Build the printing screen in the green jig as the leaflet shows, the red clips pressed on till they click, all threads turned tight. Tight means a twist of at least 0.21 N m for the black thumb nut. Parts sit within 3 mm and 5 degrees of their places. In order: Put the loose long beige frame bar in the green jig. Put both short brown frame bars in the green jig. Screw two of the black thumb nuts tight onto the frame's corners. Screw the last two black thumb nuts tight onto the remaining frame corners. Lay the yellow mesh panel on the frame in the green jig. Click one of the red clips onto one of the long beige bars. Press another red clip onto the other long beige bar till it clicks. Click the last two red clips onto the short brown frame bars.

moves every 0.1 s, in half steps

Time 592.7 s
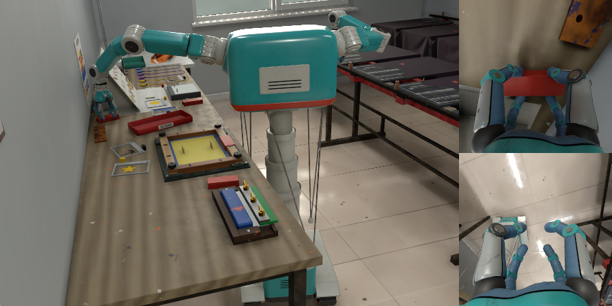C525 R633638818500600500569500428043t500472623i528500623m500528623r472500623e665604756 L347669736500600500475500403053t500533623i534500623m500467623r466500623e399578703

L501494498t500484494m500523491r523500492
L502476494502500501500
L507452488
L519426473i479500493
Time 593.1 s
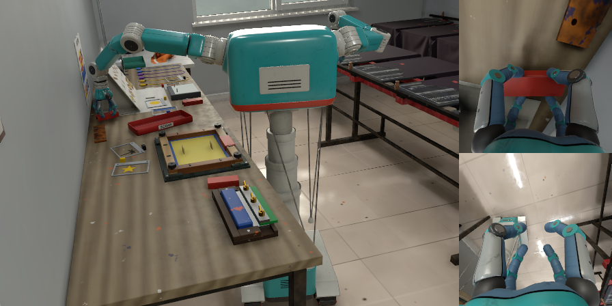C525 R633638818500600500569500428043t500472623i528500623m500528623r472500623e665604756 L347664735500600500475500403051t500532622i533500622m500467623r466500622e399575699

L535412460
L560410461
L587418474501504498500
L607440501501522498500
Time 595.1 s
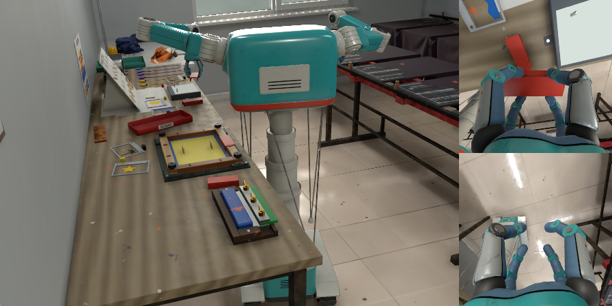C525 R633638818500600500569500428043t500472623i528500623m500528623r472500623e665604756 L453639792500600500435500576051t500532622i533500622m500467623r467500622e411573733

L602496585500576500500e575512605
L600496584500578500500
L602496585502578501500
L603496583502578501500
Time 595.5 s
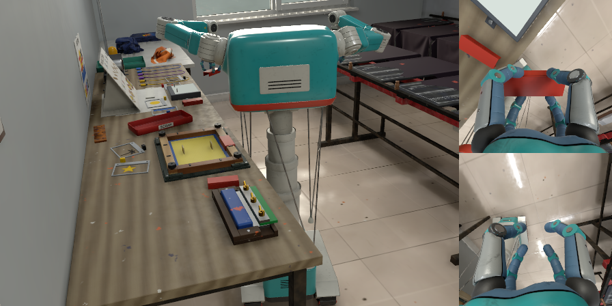C525 R633638818500600500569500428043t500472623i528500623m500528623r472500623e665604756 L475639810500600500487500599051t500532622i533500622m500467623r467500622e428576755

L599496582500576500500
L589496574500568500500
L577496562503558499500
L555496545503544499500
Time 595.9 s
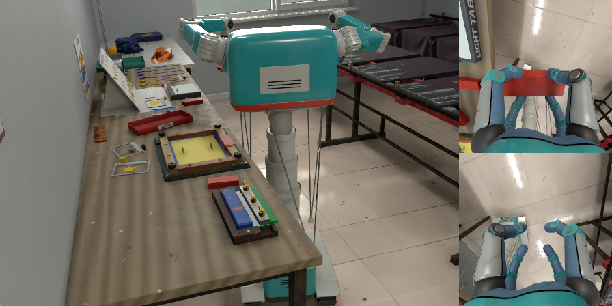C525 R633638818500600500569500428043t500472623i528500623m500528623r472500623e665604756 L493638825500600499533501595051t500532622i533500622m500467623r467500622e451581768

L534496528502528501500
L516496513502514501500
hold
hold
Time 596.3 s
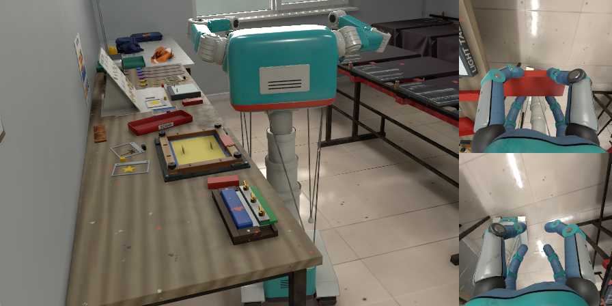C525 R633638818500600500569500428043t500472623i528500623m500528623r472500623e665604756 L499638831500600500549500587051t500532622i533500622m500467623r467500622e458582770

hold
B500500501
B499500506
B497500513
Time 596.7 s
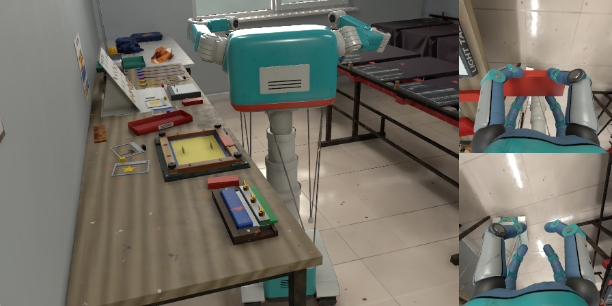C525 R633638818500600500570500428043t500472623i528500623m500528623r472500623e665604756 L499638830500600501549500587051t500532622i533500622m500467623r467500622e458582769

B495500521
L498496495 B493501528
R498496499 B492502534
B491503540
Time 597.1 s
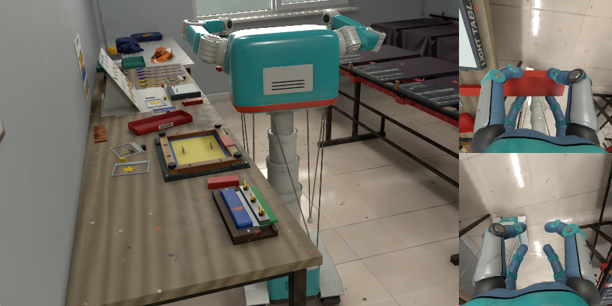C525 R624638821500600500575500433043t500472623i528500623m500528623r472500623e661604762 L489638823500600501542499591051t500532622i533500622m500467623r467500622e453582760

L498496499 B489504548
R499498497 B487505555
Li478501492m499522492r522501492 B486507564
L499496497 B486508573
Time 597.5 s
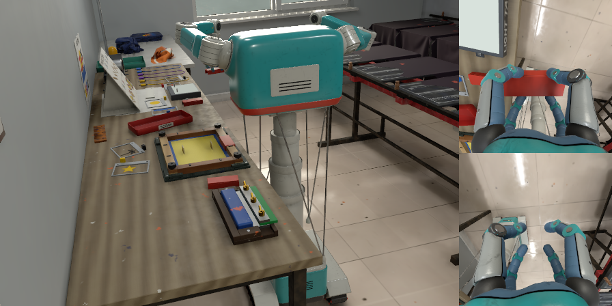C525 R611638825500600500581500442043t500472623i528500623m500528623r472500623e652604771 L477638812500600501533499595051t500532622i533500622m500467623r467500622e446582743

R499498502 B484509581
R496498502 L497500500 B483511588
L500498497 B482513595
B481515601
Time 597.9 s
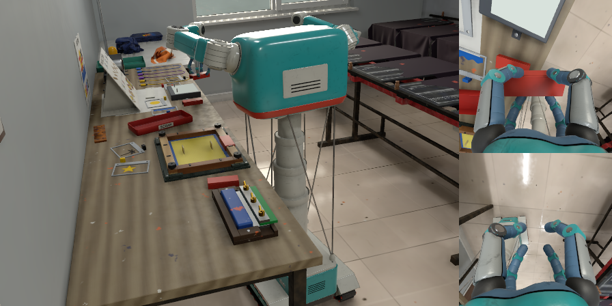C525 R587638828500600500590500457043t500472623i528500623m500528623r472500623e637604783 L457638792500600501515499599051t500532622i533500622m500467623r467500622e440582717

L499498499 B481517605
R499498499500498500500 B481519608
B482522610
Li478501492m499522492r522501492 B483524610
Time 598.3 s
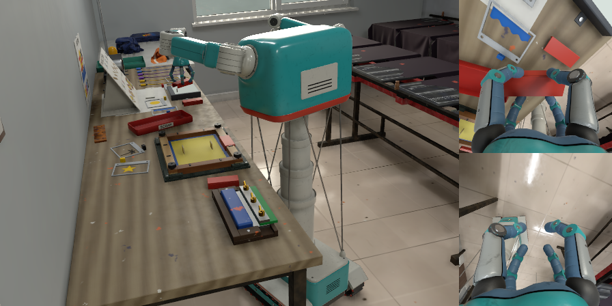C525 R556638826500600500598500480043t500472623i528500623m500528623r472500623e615604794 L438638761500600501492499600051t500532622i533500622m500467623r467500622e439582683

L499498498i478501492m499522492r522501492 B484526612
Li478501492m499522492r522501492 B484529612
Li478501492m499522492r522501492 B484531611
Li478501492m499522492r522501492 B484534609
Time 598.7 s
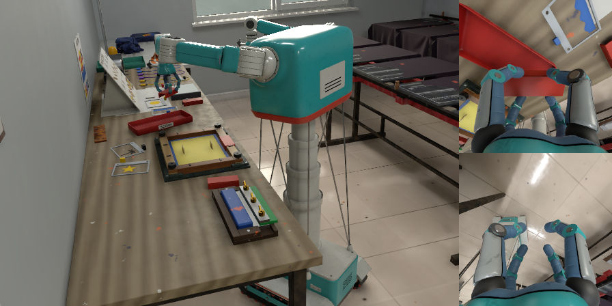C525 R520638815500600500600500508043t500472623i528500623m500528623r472500623e588604801 L425638720500600501465499594051t500532622i533500622m500467623r467500622e445582650

R500498500 Li478501492m499522492r522501492 B484536608
Li478501492m499522492r522501492 B485539605
Li478501492m499522492r522501492 B485541603
Li478501492m499522492r522501492 B486543599
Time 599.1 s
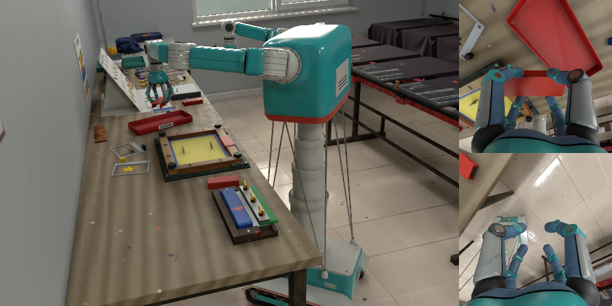C525 R492638800500600500595500530043t500472623i528500623m500528623r472500623e562604801 L421638685499600500444499583051t500532622i533500622m500467623r467500622e457582622

Li478501492m499522492r522501492 B486546595
Li478501492m499522492r522501492 B487548590
L500498502i478501492m498522492r522501492 B487550587
Li478501492m498522492r522501492 B488552580
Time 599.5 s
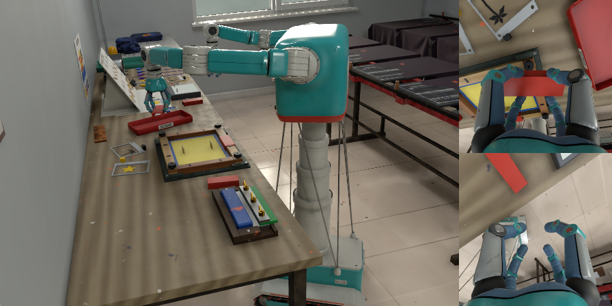C525 R472638783500600500588500548043t500472623i528500623m500528623r472500623e540604798 L424638657499600500430499571051t500532622i533500622m500467623r467500622e471582601

Li478501492m498522492r522501492 B489554575
Li478501492m498522492r522501492 B490556570
R502498500 Li478501492m498522492r522501492 B491558562
L498498500i478501492m498522492r522501492 B492560549
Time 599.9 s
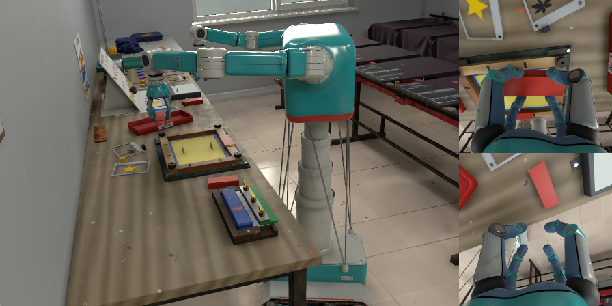C525 R458638768500600500580500560043t500472623i528500623m500528623r472500623e523604792 L429638636499600500420499560051t500532622i533500622m500467623r467500622e483582588

R503498503500502500500 Li478501492m498522492r522501492 B494562539
L501496502i478501492m498522492r522501492 B495563527
Li478501492m498522492r522501492 B497566504
R502500507 Li478501492m498522492r522501492
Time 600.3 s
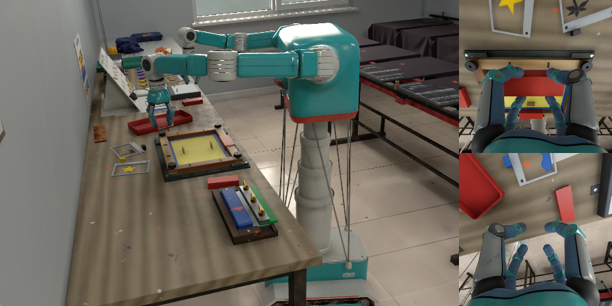C525 R447638756500600501574499567043t500472623i528500623m500528623r472500623e511604787 L431639622500600500414499552051t500532622i533500622m500467623r467500622e491582580

L506492508i478501492m498522492r522501492
Li478501492m498522492r522501492
Li478501492m498522492r522501492
Li478501492m498522492r522501492
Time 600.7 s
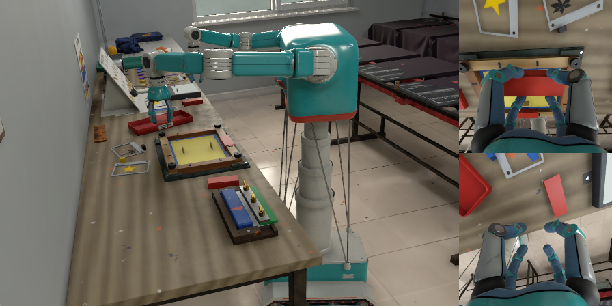C525 R452638762500600500577500564043t500472623i528500623m500528623r472500623e516604790 L430638629499600500417499555051t500532622i533500622m500467623r467500622e488582584

L501498496i478501492m498522492r522501492
Li478501492m498522492r522501492
Li478501492m498522492r522501492
Li478501492m498522492r522502492
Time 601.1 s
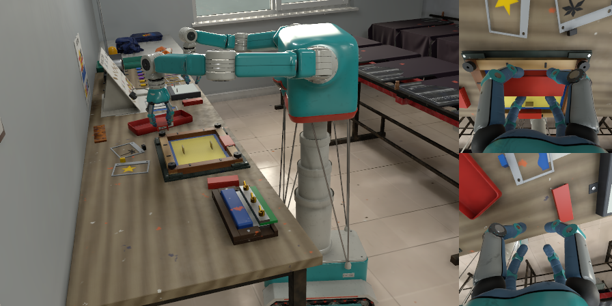C525 R450638759500600500575500566043t500472623i528500623m500528623r472500623e514604789 L430639626499600500416499554051t500532622i533500622m500467623r467500622e489582582

Li478502492m498522492r522502492
R501496496 L502502492i478502492m498522492r522502492 B501499511
R495496490500498500500 L504518478500498500500i478502492m498522492r522502492
R491500495 L508536475501496498500i478502492m498522492r522502492
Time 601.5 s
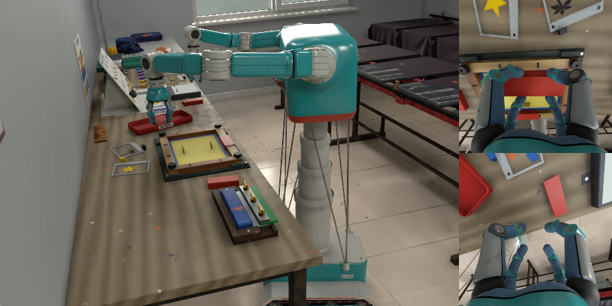C525 R451638762500600500577500564043t500472623i528500623m500528623r472500623e515604790 L429640628499600500416499555051t500532622i533500622m500467623r467500622e487582582

R492500491500498500500 L514552467501496498500i478502492m498522492r522502492
R509492499 L523552469i478502492m498522492r522502492
R512496508500502500500 L515554480i478502492m498522492r522502492
R505500510 L506550487i478502492m498522492r522502492
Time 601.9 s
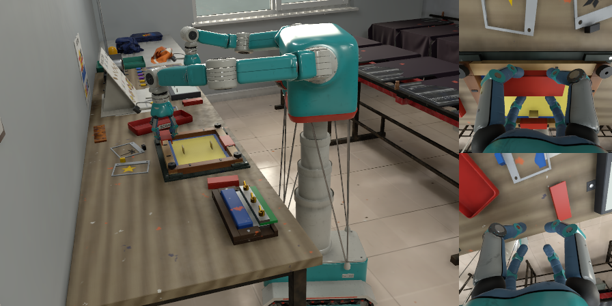C525 R450638760500600500575500566043t500472623i528500623m500528623r472500623e513604789 L433652620500600500415500552051t500532622i533500622m500467623r467500622e490588575

R503498505 L504536489i478502492m498522492r522502492
L506516489i478502492m498522492r522502492
L506504496i478502492m498522492r522502492
Li478502492m498522492r522502492
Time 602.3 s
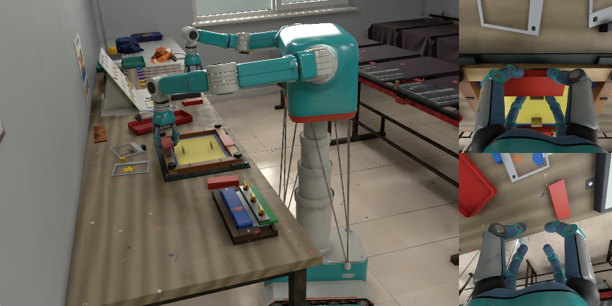C525 R451638760500600500576500565043t500472623i528500623m500528623r472500623e514604789 L434657618500600500415500552051t500532622i533500622m500467623r467500622e491590573

Li478502492m498522492r522502492
R503498499 Li478502492m498522492r522502492
L501496503t500477490i468502485m498532485r533502485
L498498506t500468484i457501474m498543474r543501474
